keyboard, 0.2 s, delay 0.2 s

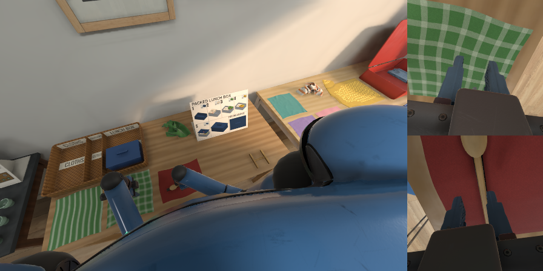R -113 850 179, -1 100 1, -36 -1 93, 32. L -366 782 125, -1 100 -1, 36 -1 -93, 32. Base. Camera 1661, 0 85 52, 100 0 0

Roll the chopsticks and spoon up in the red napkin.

R> d26 f2 s2 L> d32 f14 s4
